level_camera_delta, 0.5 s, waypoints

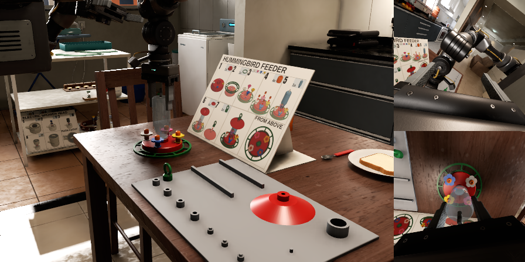R -108 276 1107, 0 100 0, -78 0 63, 55. L -210 11 1160, 70 7 -71, -64 -36 -67, 110. Base. Camera 422, 0 31 95, 100 0 0

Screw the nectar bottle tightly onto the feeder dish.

R500500500500463501508 L501500500 B500500500
